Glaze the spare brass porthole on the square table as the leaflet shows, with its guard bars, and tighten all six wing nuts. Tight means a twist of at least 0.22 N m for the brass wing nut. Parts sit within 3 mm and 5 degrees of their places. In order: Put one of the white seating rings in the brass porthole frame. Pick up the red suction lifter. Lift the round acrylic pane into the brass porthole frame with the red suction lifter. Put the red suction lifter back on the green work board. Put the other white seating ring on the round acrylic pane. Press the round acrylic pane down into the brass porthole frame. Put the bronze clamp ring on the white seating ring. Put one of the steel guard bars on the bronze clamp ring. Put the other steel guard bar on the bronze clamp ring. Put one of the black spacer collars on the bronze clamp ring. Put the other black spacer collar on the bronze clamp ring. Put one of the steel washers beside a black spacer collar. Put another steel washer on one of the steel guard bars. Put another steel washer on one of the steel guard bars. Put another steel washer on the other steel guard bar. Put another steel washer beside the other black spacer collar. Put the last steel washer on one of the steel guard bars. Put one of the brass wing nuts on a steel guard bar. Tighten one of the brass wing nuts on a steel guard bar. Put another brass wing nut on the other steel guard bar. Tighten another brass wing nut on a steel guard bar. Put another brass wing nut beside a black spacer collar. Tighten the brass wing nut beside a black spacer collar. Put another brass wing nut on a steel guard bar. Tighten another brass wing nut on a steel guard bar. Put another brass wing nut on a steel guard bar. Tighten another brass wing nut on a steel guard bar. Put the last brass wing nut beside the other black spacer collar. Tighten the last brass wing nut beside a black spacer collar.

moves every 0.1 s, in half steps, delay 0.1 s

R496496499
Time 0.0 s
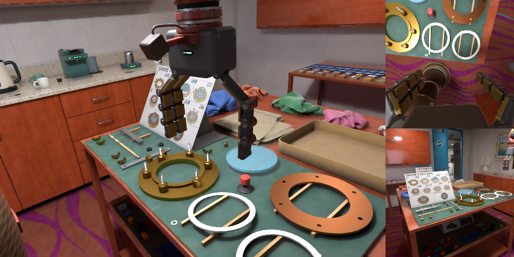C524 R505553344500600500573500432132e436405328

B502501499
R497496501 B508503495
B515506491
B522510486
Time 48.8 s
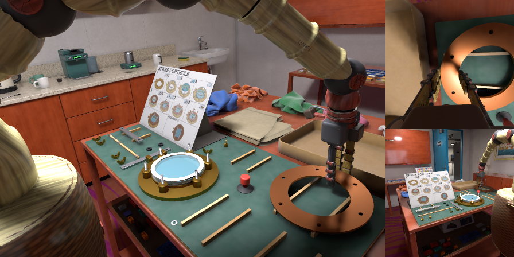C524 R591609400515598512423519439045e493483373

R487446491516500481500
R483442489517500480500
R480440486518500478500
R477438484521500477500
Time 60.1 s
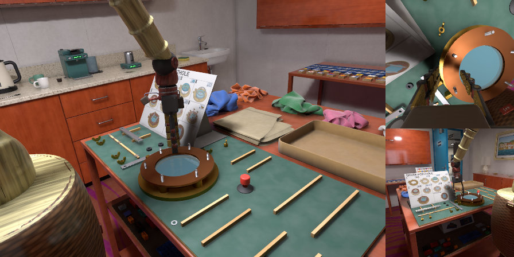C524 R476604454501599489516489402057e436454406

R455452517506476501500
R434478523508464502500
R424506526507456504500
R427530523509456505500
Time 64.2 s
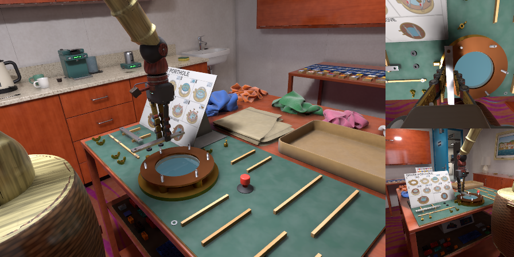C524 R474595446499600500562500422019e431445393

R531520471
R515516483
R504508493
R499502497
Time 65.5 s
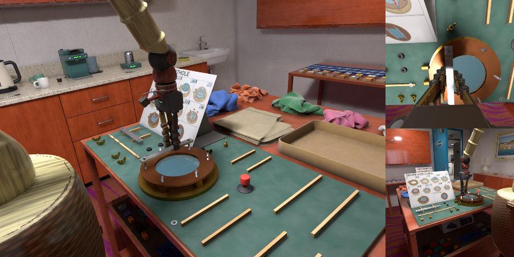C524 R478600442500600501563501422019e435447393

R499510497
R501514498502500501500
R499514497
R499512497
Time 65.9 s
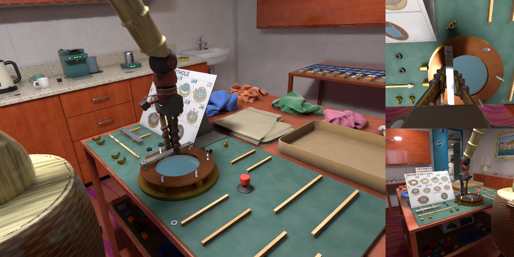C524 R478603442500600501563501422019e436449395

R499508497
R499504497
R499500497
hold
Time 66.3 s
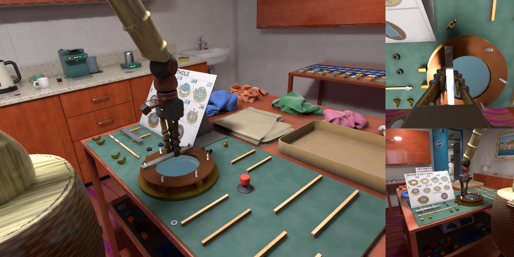C524 R478606442500600502563501422019e437451396

hold
hold
R501496498500500500514
hold
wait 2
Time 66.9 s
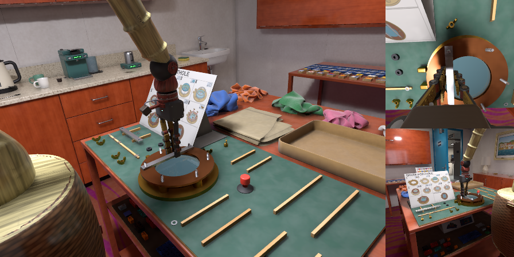C524 R478606442500600502563501422022e437451396

hold
hold
hold
hold
hold
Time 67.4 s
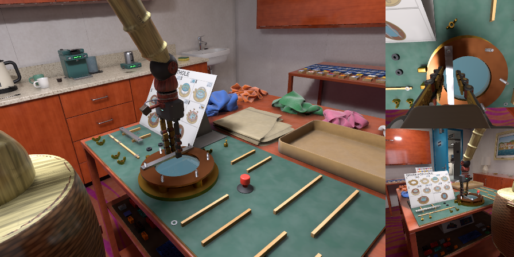C524 R478606442500600501563501422034e437451396

hold
R500488496
R497480496
R496468498500498500500
R494458504500496500503
R485452517500488500500
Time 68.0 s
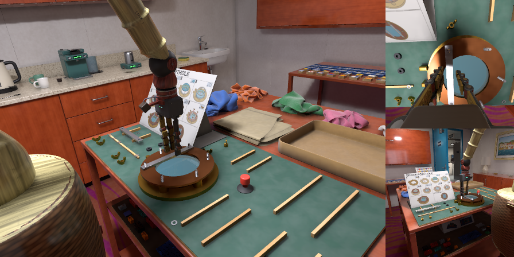C524 R478603442500600501563501422034e436449394

R471454530500478500500
R457462548500466500500
R445470564500456500500
R437482575500448500500
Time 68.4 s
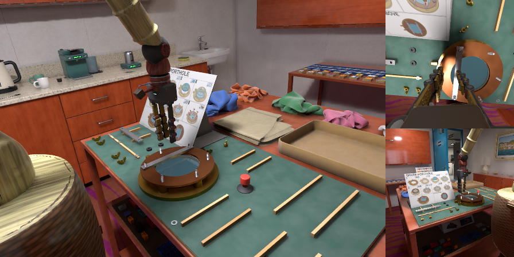C524 R470593451500600501577501437037e428444395

R429492582499444502500
R428498584499444502500
R427500586502442501500
R426502583502442501500
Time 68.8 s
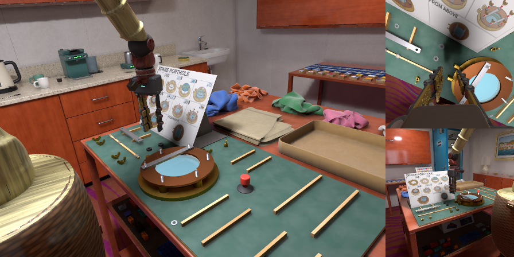C524 R456592469500600500596500473037e422447405

R426506583502442501500
R428512584501442503500
R428516584501444503500
R431524582502444501500
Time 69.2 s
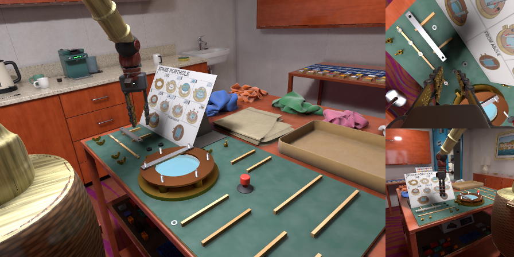C524 R440594488500600499599500517037e417453417

R434530576502444501500
R443532563502452501500
R456530551504460502500
R471524535504470502500
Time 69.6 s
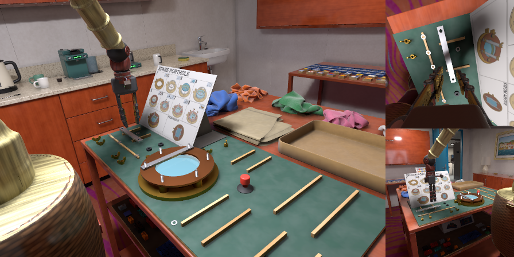C524 R426601504500600499585501552037e411462428

R481518519502480501500
R492508507
hold
hold
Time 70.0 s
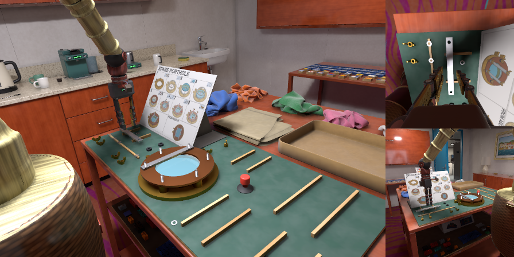C524 R423605509500600499578501563037e410465431

R500498496502500501500
R499498497
hold
hold
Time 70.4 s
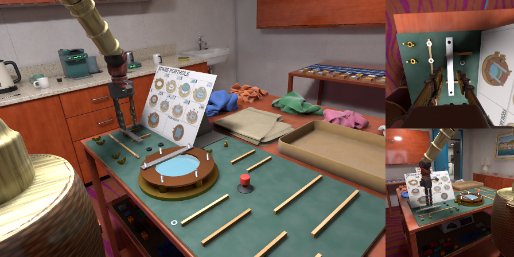C524 R423605508499600500578501563037e411465431

hold
R502508496
R502520496501500498500
R501534498
R501536498501502498463
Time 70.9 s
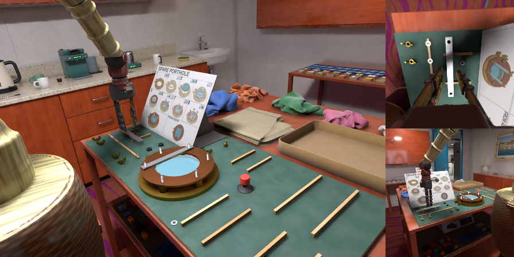C524 R423608509500600500578500563037e411468433

R500530496
R499516497
R499504497
hold
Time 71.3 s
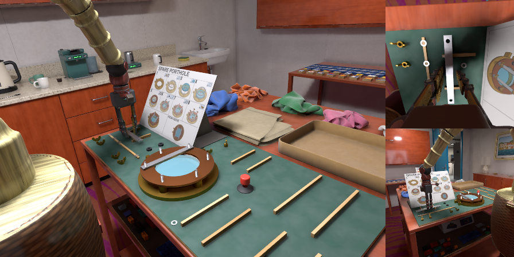C524 R423615508501600500579500562029e411471435

hold
hold
hold
hold
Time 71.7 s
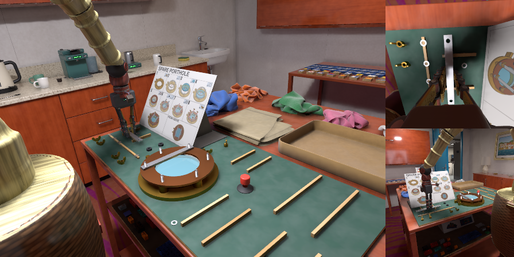C524 R423615508501600500579500562020e411471435

R503486495500502500500
R508474488500506500500
R518458473502514501500
R529446456500524500500
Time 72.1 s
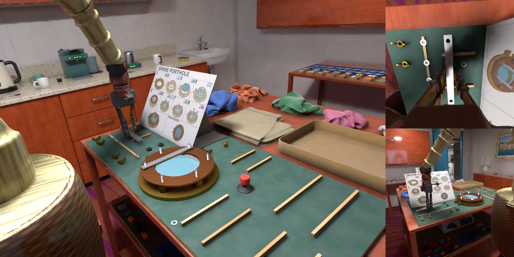C524 R425612507501600500581500559019e412467432

R544442437500534500500
R555446423500542500500
R563456411500546500500
R567462409497546501500
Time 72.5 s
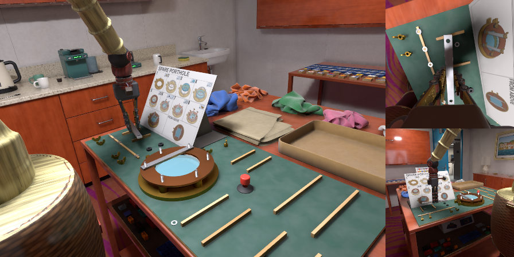C524 R435601493500600501594499535019e416455419

R569472405496546500500
R569476405498546499500
R569480405498546499500
R568482402498546499500
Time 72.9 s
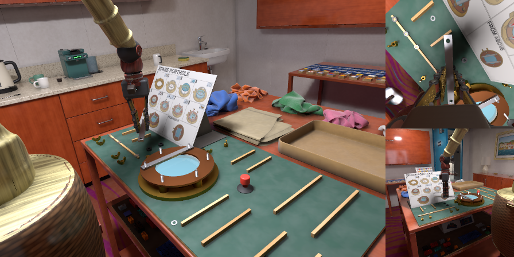C524 R449596473500600501600500502019e422448406

R571488401498546499500
R571490401498546499500
R570492403498546499500
R570494403498546499500
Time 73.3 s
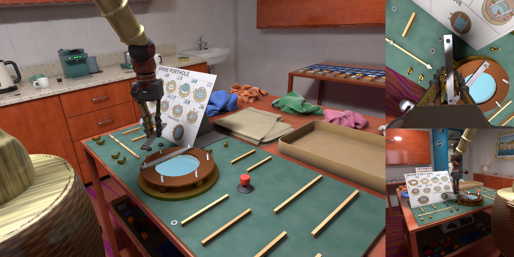C524 R464594452500600501595501468019e428444394

R571496401498548499500
R570500403496546498500
R565506408496544498500
R561510417498540499500
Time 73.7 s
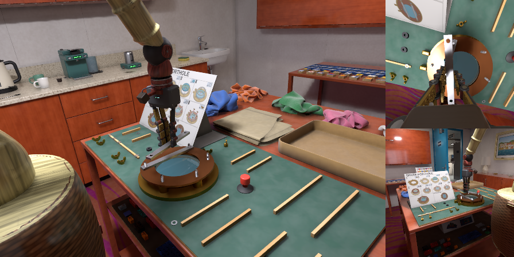C524 R479595432500600500578500438019e434442386

R548512432498532499500
R534514452498522499500
R518512473498512499500
R507508490
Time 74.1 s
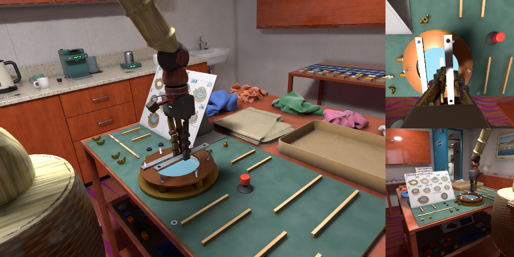C524 R488598419499600500563500422019e439444382

R501502498
R498500499
hold
hold
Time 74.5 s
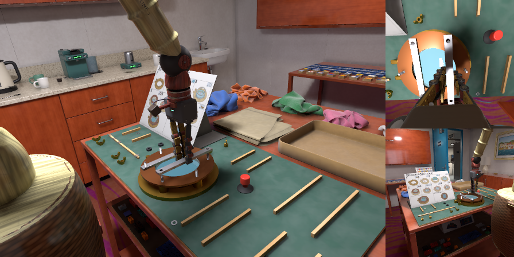C524 R489599419500600499562500422019e440445383

hold
hold
R500498496501502498500
R500502496
R497506496
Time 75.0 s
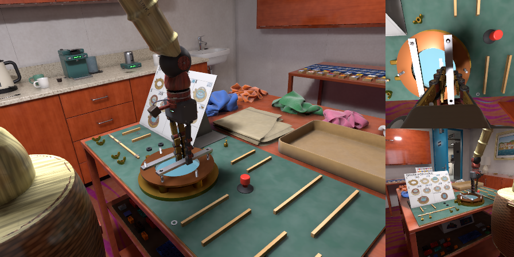C524 R489600419500600500562500421019e440445383

R499508497
R499512497
R499516497
R499518497
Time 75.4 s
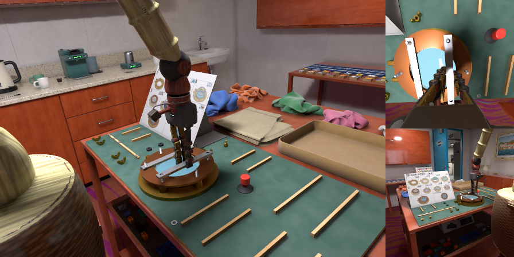C524 R488604419500600500562500421019e442447384

R499512497
R499506497
hold
R499498497
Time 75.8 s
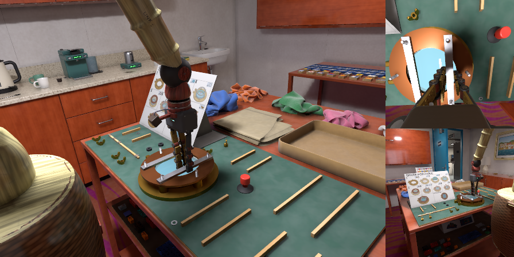C524 R488606419500600500562500421019e443448385

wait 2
R501498498500500500514
hold
R499496497
hold
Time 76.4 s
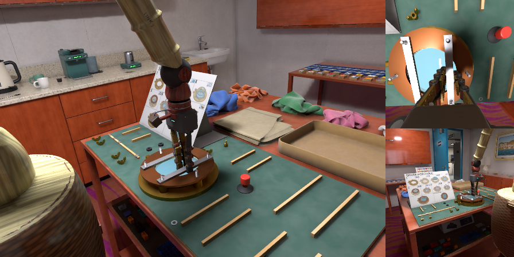C524 R489607419500600500562499421023e443448385

R499496497
hold
hold
hold
R495488502
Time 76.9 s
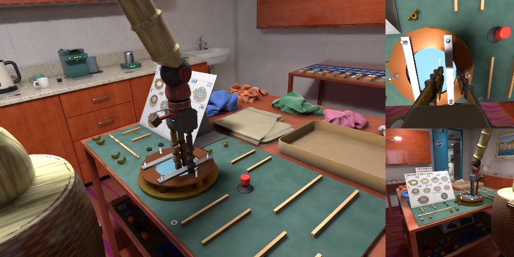C524 R489606419500600500562499421034e443448385

R491480509
R480470526500500500503
R468466544
R453464566
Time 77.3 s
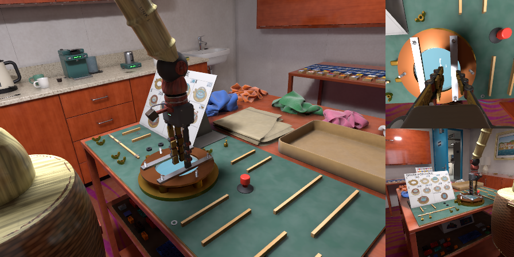C524 R485601425501600500562499421034e438446386

R441470580
R436478591
R432488598
R429498599
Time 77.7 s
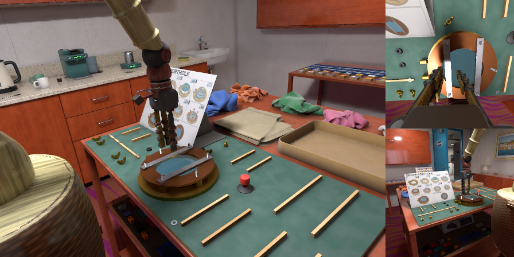C524 R471597444501600499562498421037e431445394

R428506596
R431516595
R435524592
R444530579504500502500
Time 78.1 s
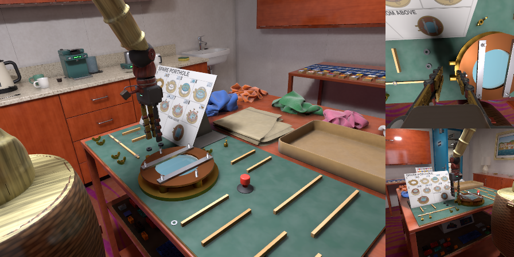C524 R458600463501600498562498422037e427448403

R454532564
R467528542
R481520524
R491510509
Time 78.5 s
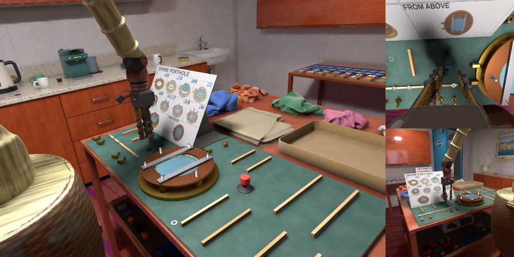C524 R449607476501600499562499421037e424455415

hold
hold
hold
R499508497
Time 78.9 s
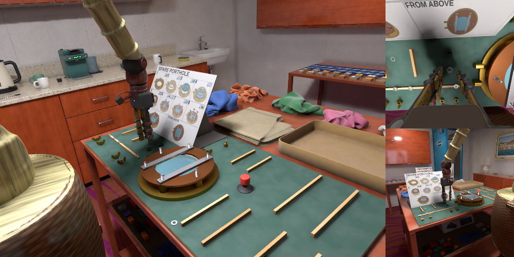C524 R449607476500600500562499421037e424456416

R501522498
R499534497
R501536498502500501463
R499530497
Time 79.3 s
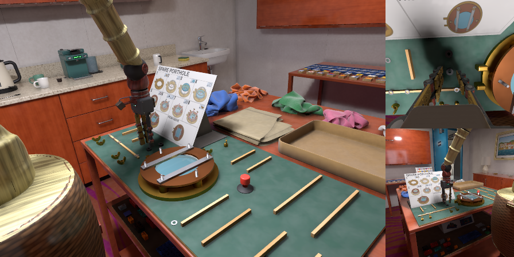C524 R449613476500600500562500421037e425459418

R499518497
hold
hold
hold
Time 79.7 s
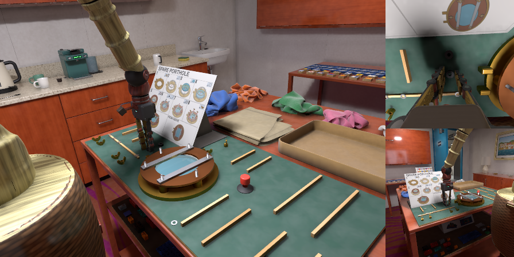C524 R449617476500600500562500421020e426462420

hold
hold
hold
R500486496
